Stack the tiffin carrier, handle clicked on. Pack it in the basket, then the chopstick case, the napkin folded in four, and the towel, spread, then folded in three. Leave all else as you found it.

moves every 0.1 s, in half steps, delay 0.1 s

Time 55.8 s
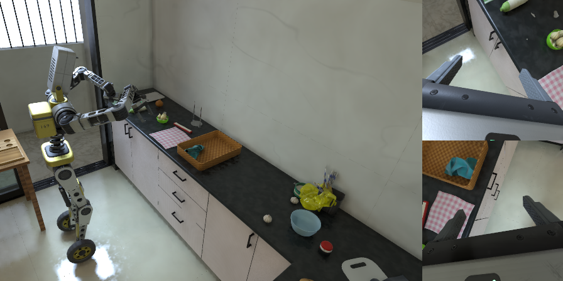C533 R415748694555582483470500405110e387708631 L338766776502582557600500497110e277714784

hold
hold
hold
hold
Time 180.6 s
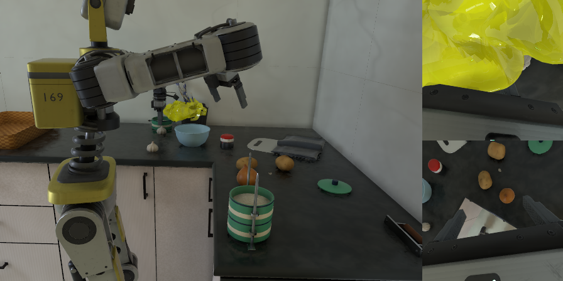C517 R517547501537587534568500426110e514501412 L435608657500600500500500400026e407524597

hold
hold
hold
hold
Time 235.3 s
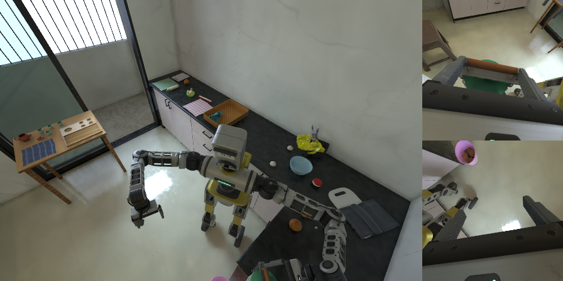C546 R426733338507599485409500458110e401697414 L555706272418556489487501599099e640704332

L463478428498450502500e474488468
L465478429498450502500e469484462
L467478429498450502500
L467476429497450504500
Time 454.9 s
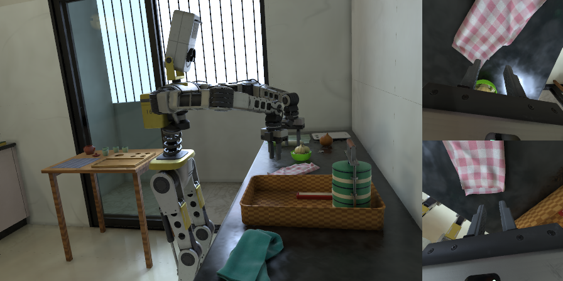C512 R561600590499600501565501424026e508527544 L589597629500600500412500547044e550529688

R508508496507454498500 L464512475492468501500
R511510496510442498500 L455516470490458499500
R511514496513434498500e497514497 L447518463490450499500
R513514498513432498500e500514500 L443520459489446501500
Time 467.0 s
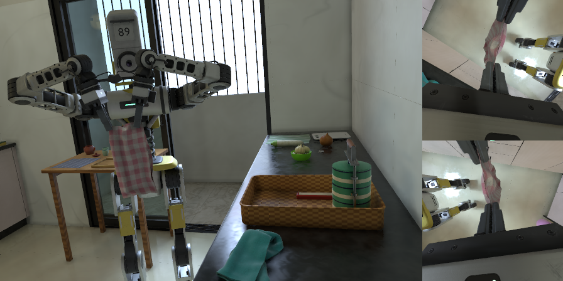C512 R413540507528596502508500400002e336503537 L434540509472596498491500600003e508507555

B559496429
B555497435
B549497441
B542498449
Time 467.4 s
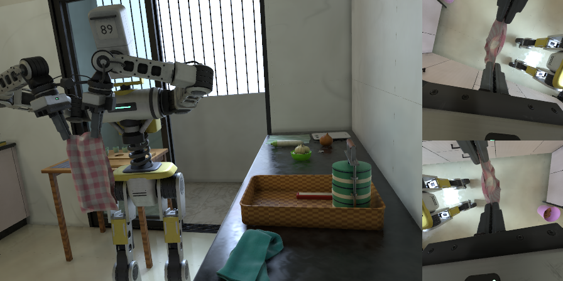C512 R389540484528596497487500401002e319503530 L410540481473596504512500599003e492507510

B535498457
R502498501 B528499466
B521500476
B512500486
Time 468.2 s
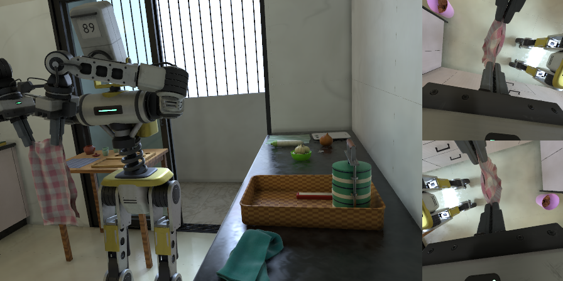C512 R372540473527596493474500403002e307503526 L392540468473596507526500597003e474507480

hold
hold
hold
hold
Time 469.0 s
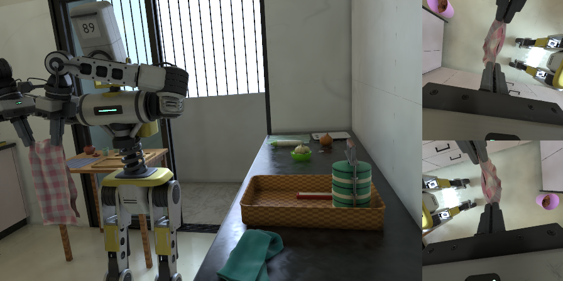C512 R372540472527596493474500403002e307503526 L392540467473596507526500597003e474507480

hold
hold
hold
B500500501
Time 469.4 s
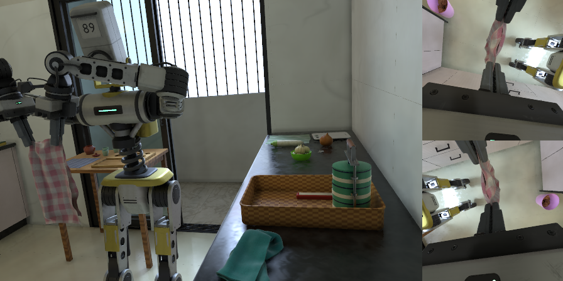C512 R372540472527596493474500403002e307503526 L392540467473596507526500597003e474507480

B500500505
B501500511
B502500519
B503500526
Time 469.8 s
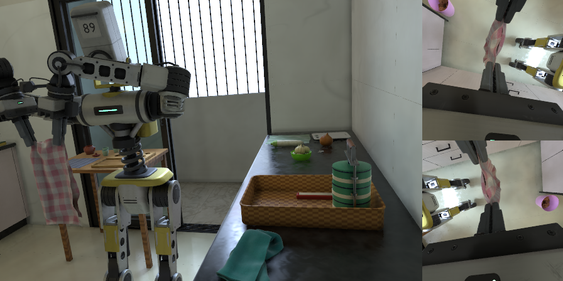C512 R374540471527596493476500403002e308503525 L394540467473596506524500597003e475507481

B504500532
R503500500 L503500500 B505500538
B506500544
B506500549
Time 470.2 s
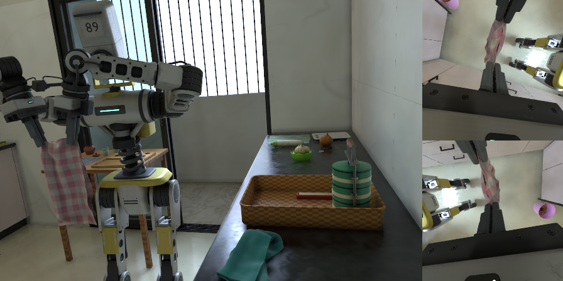C512 R385540466528596496486500401002e313503514 L406540464473596503513500599003e484507486

B507501555
B508501560
B508500565
B508500569
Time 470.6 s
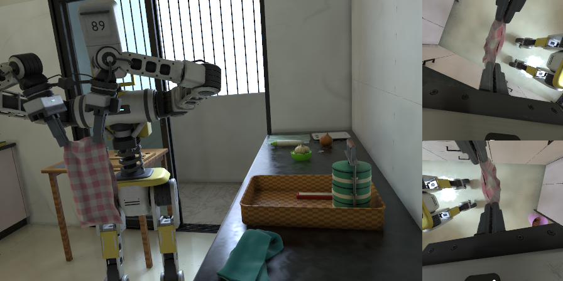C512 R404540460528596501503500400002e324503495 L425540461472596499496500600003e498507496

R500500500 B509501572
L502500501 B510501575
R503500500500498500500 L503500500500498500500 B510501579
B510501581
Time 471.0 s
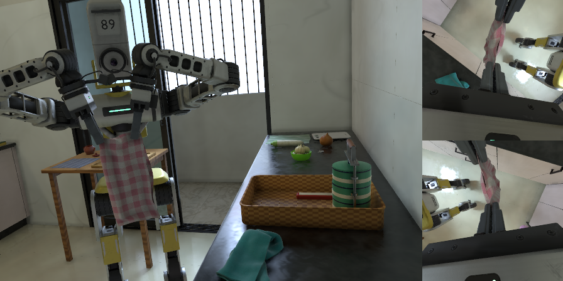C512 R430540458527596507526500403002e344503474 L450540463473596493474500597003e512507513

B510501582
B510500583
B510500584
B510501584
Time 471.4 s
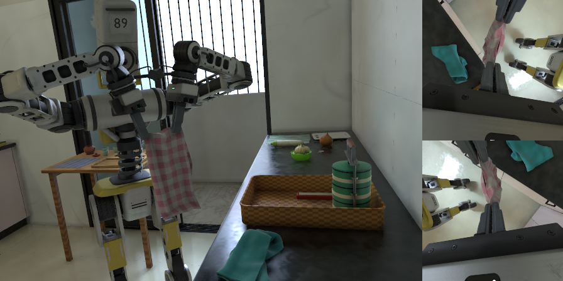C512 R458540462524596514550500413002e371503457 L476540473476596486450500587003e525507536

B510501583
B510501582
L500500500 B510501580
B510501578
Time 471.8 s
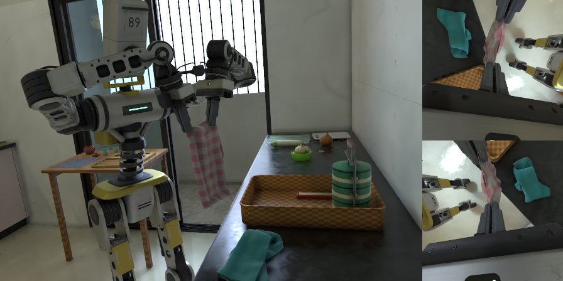C512 R485540473520596520570500429002e402503446 L500540488480596480430500571003e530507562

B510500575
B509500572
B508501568
B508501564
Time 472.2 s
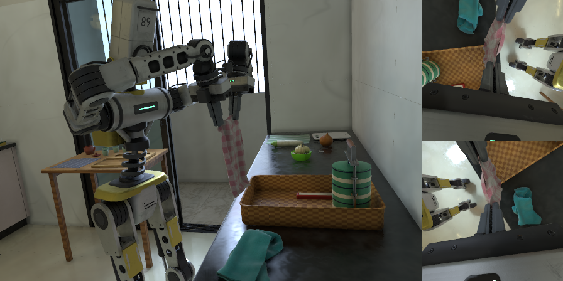C512 R506540489515596524584500446002e432503443 L517540506485596476416500554003e530507586

B507500559
B507500554
L497500497 B506500548
R498500499 B505500543
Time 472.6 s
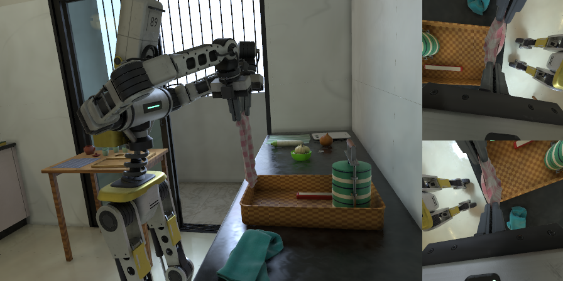C512 R519540504511596526592500462002e455503446 L527540523490596474408500538003e526507605

B504500537
B504500530
B503500523
L501500498 B502500517
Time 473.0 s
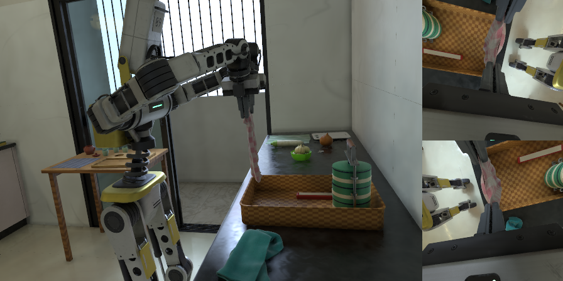C512 R526540514508596527596500472002e469503450 L532540534492596473404500528003e521507615

R498500499500502500500 L500500497 B502500511
hold
hold
hold
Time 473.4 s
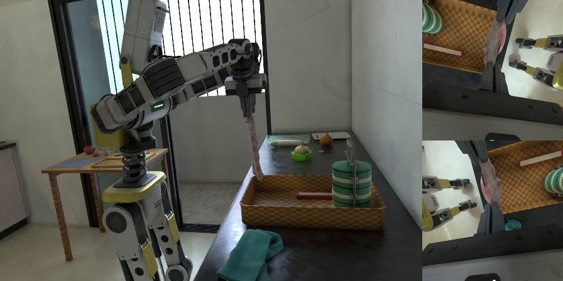C512 R528540516507596527596500473002e474503451 L533540536493596473403500526003e520507618

hold
hold
hold
hold
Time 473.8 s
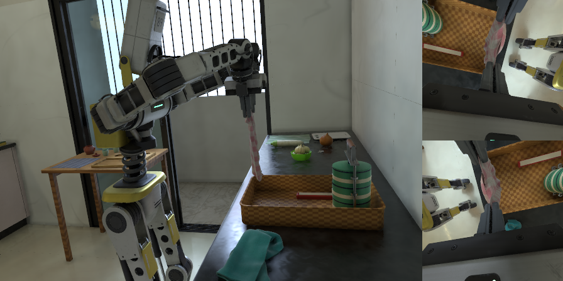C512 R527540516507596527596500473002e473503451 L533540536493596473403500526003e520507618

hold
hold
hold
hold
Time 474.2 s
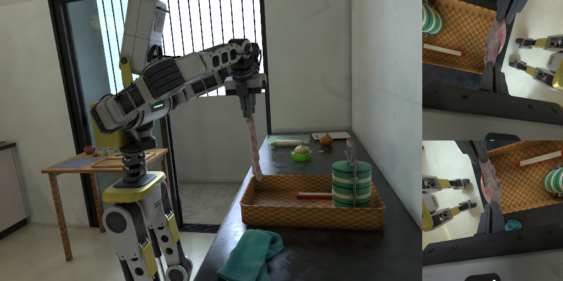C512 R527540516507596527596500473002e473503451 L533540536493596473403500526003e520507618

R523506488 L524506487500500497500
R550512475500502500500 L550512475498502496500
R572518461500504500500 L574518463500504494500
R582520456500504500500 L586520457498504493500
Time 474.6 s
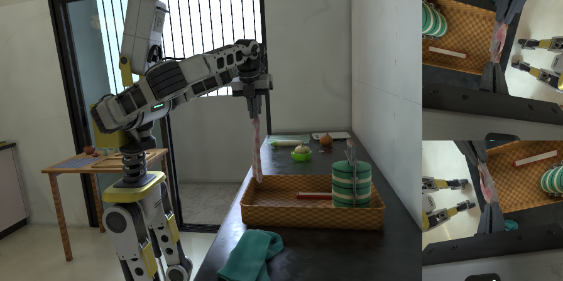C512 R537542511507596527596500472002e476505454 L542542531495596473404502527003e521509611

R586520455498504499500e530510536 L591522454498504490500
R587522456 L591522454496504489500
R582526459498504493500 L587526459495504485500
R575532464496506489500 L581532464493504481500e496512449
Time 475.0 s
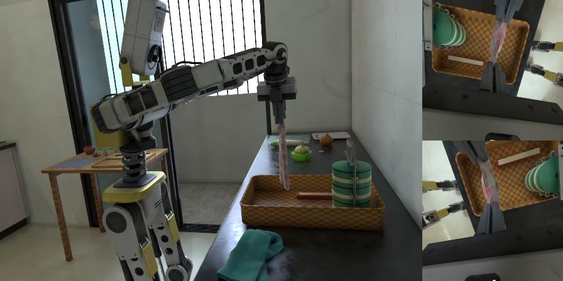C512 R553547503508596526595500470002e482508460 L559547523499596471405508530003e522511599

R571536469493506484500 L574536468491506474500
R566540472491506479500 L570538470489506470500
R565544473491506477500 L569544472489506467500
R558548475491506477500 L562546474489506467500
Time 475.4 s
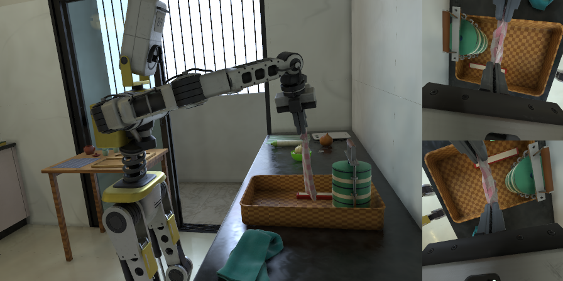C512 R568555496521595521593487466002e487513467 L575555516515592464410528533003e522515591

R533550486496506489500 L536550486493504481500
R503550500503504503500e501518498 L504552498498504499500
R473548511507502516500 L474548509505502515500
R453546518511502525500 L453544518511500525500
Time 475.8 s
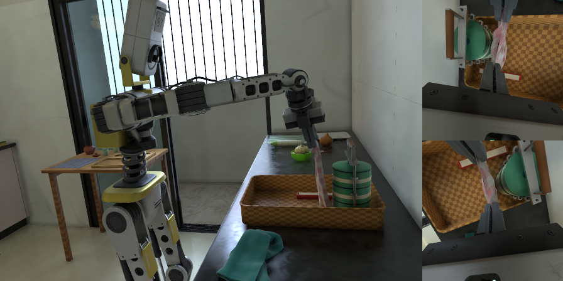C512 R573566494525595519591483463002e488518468 L580566514522590461414536535003e522522590

R445546522511500525500 L445544522512500529500
R447546523507500516500 L447546523512500529500e500510506
R448548521504500508500 L448550521509500526500
R449548520 L451550521507500522500
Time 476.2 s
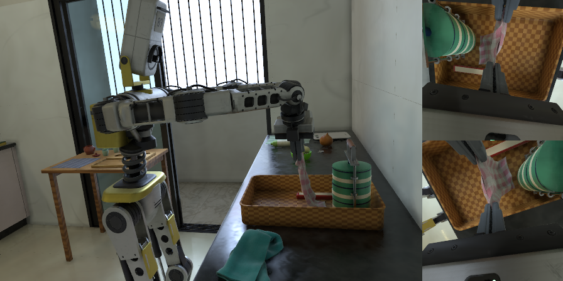C512 R561576499511596525592499462002e487522463 L569576518503595469408515537003e523525592

R451548521 L451550521509500518500
R452550522e479510469 L451550521507500514500
R452550522 L451550521504500511500
R452550520 L451550521
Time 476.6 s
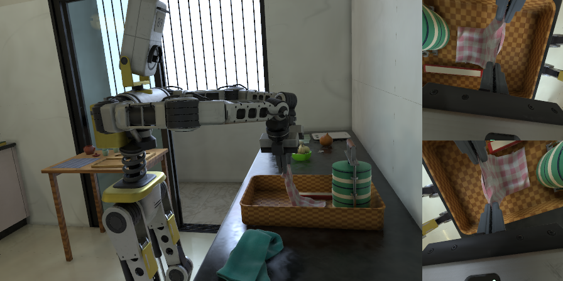C512 R550587503511596525592499462002e482526455 L558587523491596474407502537003e524531597

R452550520 L452548520
R453548518 L453548518
R456544518 L458546519e498514533
R460542516 L462542517
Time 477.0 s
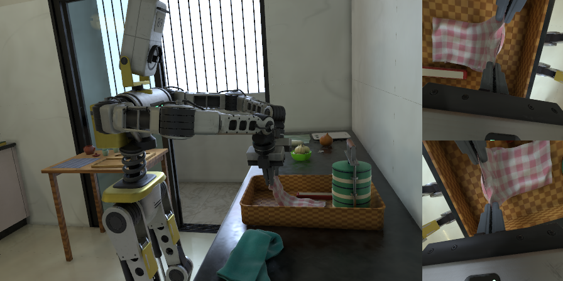C512 R540598508511596525592499462002e478530451 L548598527490596474407500537003e524536606

R463542516 L463540516
R464540514 L463540516
R467538514 L466538513
R471534512e497506497 L470534511
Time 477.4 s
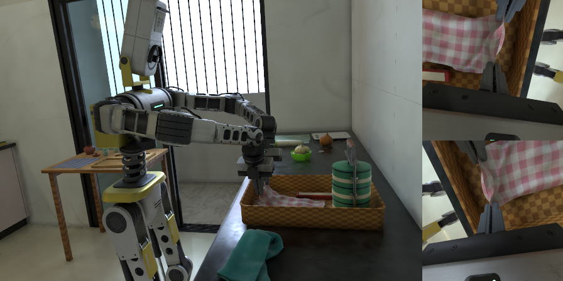C512 R532607511511596526592499462002e476533449 L540607531490596474407500537003e523539611

R482520506e500502500 L481520507
hold
L502500501502502501500
R500500500
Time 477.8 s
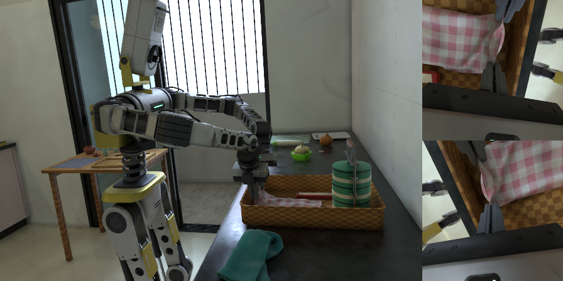C512 R529610512511596526593500462002e476535448 L536611532490596474407500538003e522542614

L500498500500500500500
hold
L500500500
R503496500 L503498500
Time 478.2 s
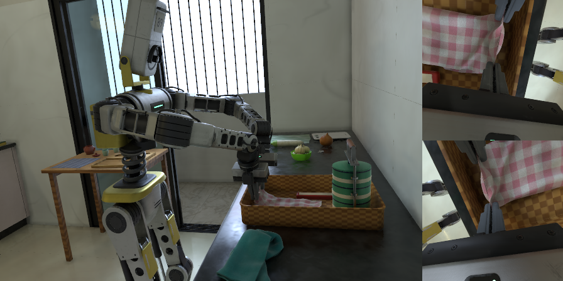C512 R529610512511596526592500462002e476535448 L536610532489596475407500538003e522541614

R514478496499498502500 L514480496500498500500
R526458494499496502500 L525458492500496500500
R540450490502496501500 L539452488502496501500
R551456486502496501500 L550456487500496500500
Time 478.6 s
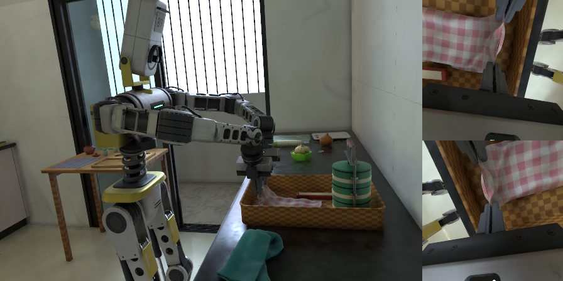C512 R533604511510596525593500464002e477533449 L540604531490596474407500536003e523540613

R561468484500494500500 L558466484500496500500e503482469
R567480483500494500500 L564478483500494500500e503488456
R568498482500494500500 L562498482500494500500e500498450
R567514480498496499500 L561514484498494499500
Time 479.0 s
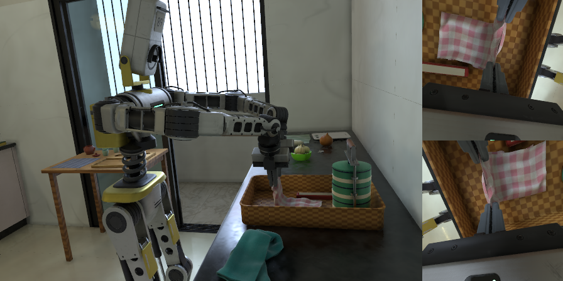C512 R546598508508596526595501468002e481531454 L553598527490596474406499533003e524536605

R561526484498496496500 L558526484500494494500
R557534485498496493500 L554534486498496490500
R550540487496496489500 L547540488495496485500
R543542487495498485500 L542542491494496479500
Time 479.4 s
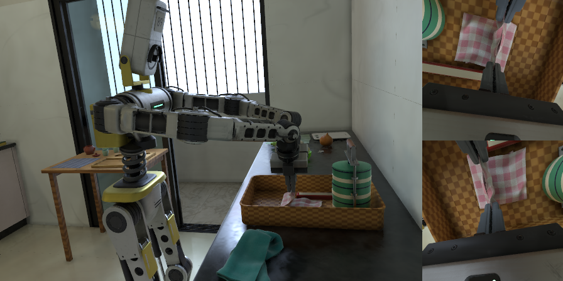C512 R561605504511596526596497471002e488538466 L567605524497596472405506529003e522541593

R537542490495498485500 L536540491494498476500
R532538490496498486500 L529536491494498479500
R518522494498498490500 L518522494495498488500
R505506497498500496500
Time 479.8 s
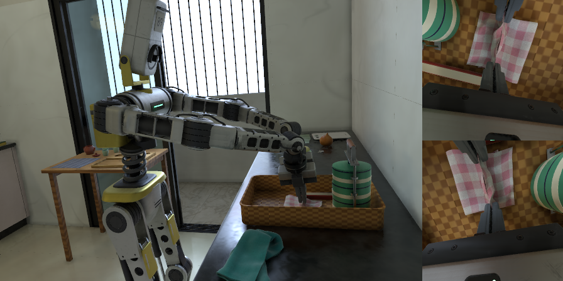C512 R567613502519595523595487473002e489543471 L573613522511594468406520527003e521545593

R500500500
L500500500
hold
hold
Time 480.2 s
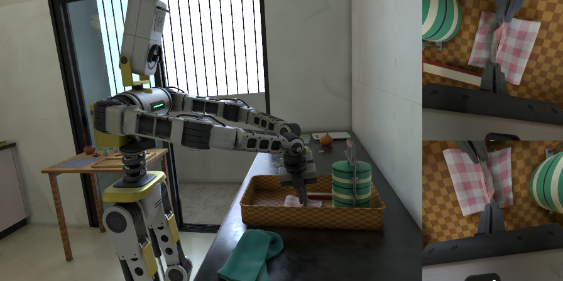C512 R567613502520595523595487472002e489542470 L573613522511594468406520527003e521545593

hold
R510510498499500492500 L507510498499500492500
R517520496497500485500 L517522496497500485500
R518524494496500483500 L517524496497500485500
R515522495496500486500e503504500 L515522495496500486500
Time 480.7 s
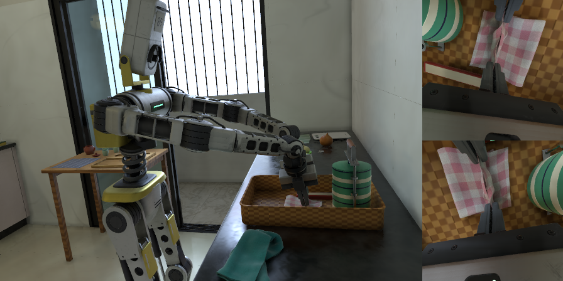C512 R569615502525594522594481473002e488544470 L575615522516593467407526527003e521546593

R512520495498500490500e502504504 L514520496496500489500
R511516496498500493500 L511518499498500493500
R507512498498500496500 L507510498
hold
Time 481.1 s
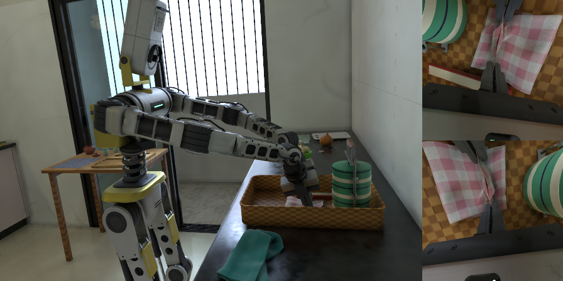C512 R572619501532592520593473473002e488545471 L577619521523591465410534527003e520549593

L500500500
hold
hold
R500500500500500500526 L502500501500500500526
hold
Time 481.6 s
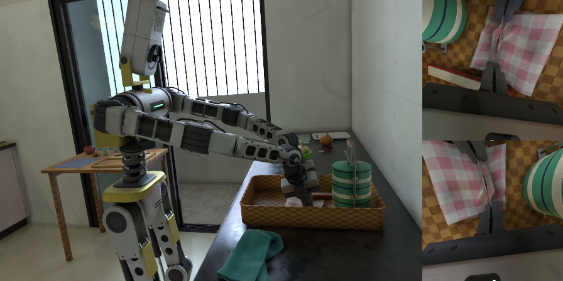C512 R572620500533592519592472473004e488546471 L578620521524591465410534527003e520549592

hold
hold
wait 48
R501498498498500499500 L501500498498500499500
R510492498498500493500 L508492496498500493500
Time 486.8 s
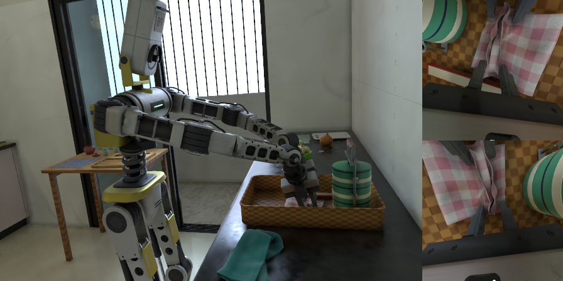C512 R572620500533592519592472473028e488546471 L578620521524591465410534527028e520549592

R517484496496502489500 L517484496496500489500
R513476498 L514474496498500496500
R503468500500500503500 L503468500500500506500e506478500
R492462501504500511500 L490462502504500514500e507472495
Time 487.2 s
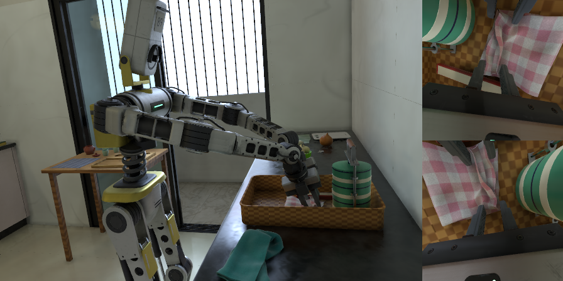C512 R574617500538591517591467473028e488544470 L580617520528589463411538526029e520548593

R483460504505500515500 L482460506506500518500
R478462507506500518500 L478460505504500520500
R478466507506500518500 L479466506506500518500
R486480504 L487478502504500511500
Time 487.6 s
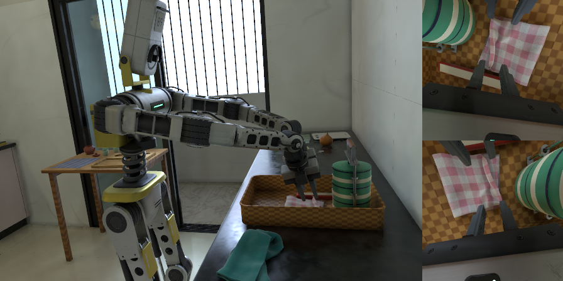C512 R571608501529594520593477472028e489539469 L577608521517593466407527527029e522542593

L494494500
R500500500
hold
R498496499500500503500 L497504500502500501471
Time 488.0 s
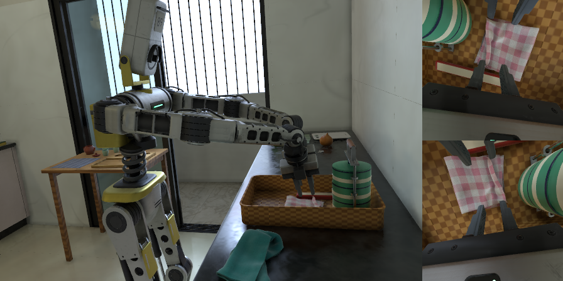C512 R570606501524595522594482472028e489538469 L575606521512594468406522527029e522541592

R487482494502498510500 L490522499509496502500
R473464488504498517500 L483542499517494501500
R459444483505498522500 L487548497514496499500
R448428484503498524500 L495544496506498492500
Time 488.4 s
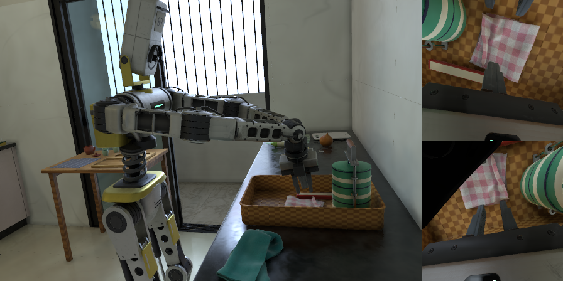C512 R567602500518596523596489473028e488536468 L573610521512596474405519526000e521542589

R447422492497498516500e485448461 L510538498502498486500
R449428501494498508500e480444462 L518530494497498482500
R459442505493500505500e484458473 L525520492494500479500
R472460502495500503500 L531512492493500478500
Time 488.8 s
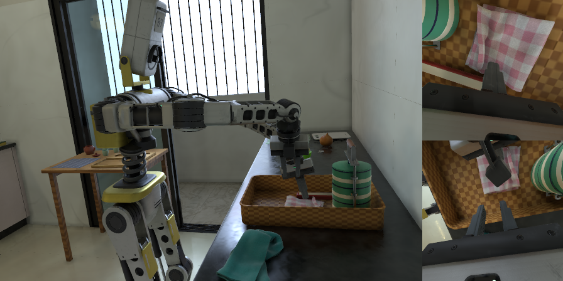C512 R556586498507597522597500474028e485526460 L575619520521595477407527525000e519546587

R486480501 L532508493494500476500
R494494500 L531506492494500476500
L529502491494500479500e498500499
L526498494494500482500e501496496
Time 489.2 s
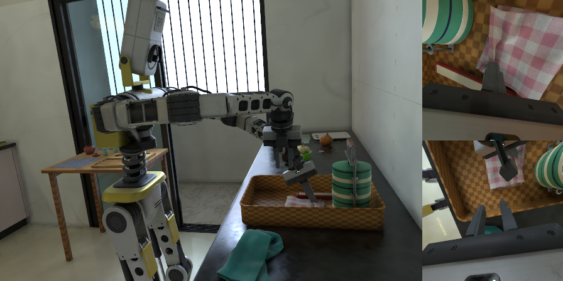C512 R552580499505598520597500474028e483522458 L581621519537589472413543524000e519548588

L517482496500500494500
L502466501504500511500
L484450507505500522500
L470440511506500526500
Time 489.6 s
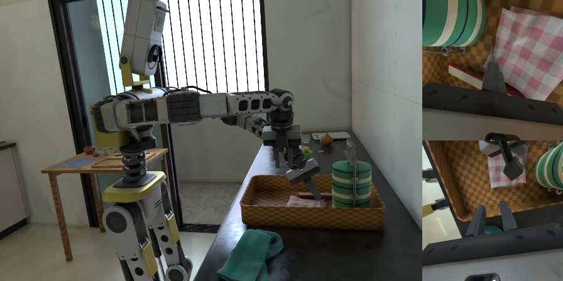C512 R552580499505598520597500474028e483522458 L585617518540587471415547523000e519546586

L461432515508500531500
L458428519510500535500
L451424524510500532500
L445424527508500528500
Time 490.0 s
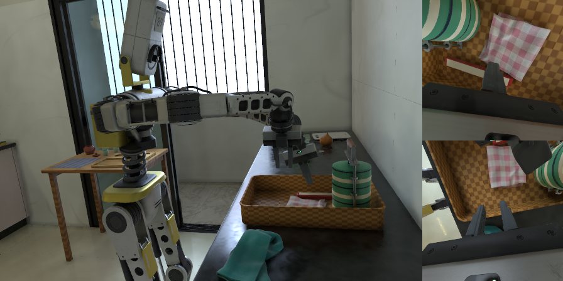C512 R552580499505598520597500474028e483522458 L577603521520595477407525525000e522538589

L443426533506500526500e509454539
L443428533506500524500
L453440528506500518500
L463456521504500514500
